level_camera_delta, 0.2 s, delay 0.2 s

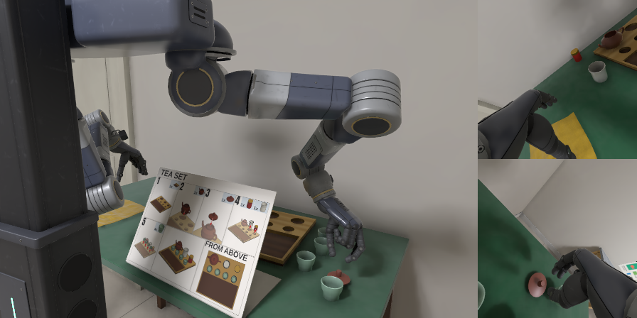R 252 395 689, -14 97 -20, 82 0 -58, 24, tips 15 28 125, 24 67 125, 6 67 126, -10 40 66, -21 39 59. L -393 314 1097, 0 100 0, -55 0 -84, 96, tips 15 12 123, 21 -106 124, 4 -106 125, -13 -107 122, -28 -104 102. Base. Camera 470, 0 22 98, 100 0 0

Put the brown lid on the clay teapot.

R499507500500500500499i500500500m500500500r500500500l500500500 L500500500 B500500500
